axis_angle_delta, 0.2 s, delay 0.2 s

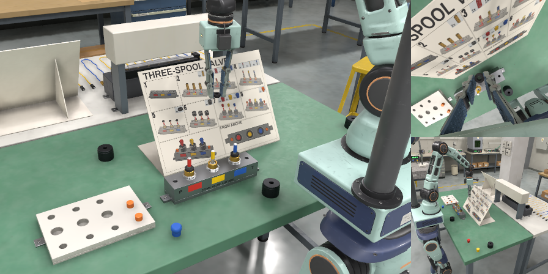R 446 148 234, 1 1 -100, -29 -96 -1, 22. Base. Camera -436 733 695, 73 -46 -50, -52 -85 2

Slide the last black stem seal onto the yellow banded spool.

position: -7.1 5.1 -4.9; rotation: -0.01 0.02 1.00 12.0; gripper: 2.0
base: 0.0 0.0 0.0
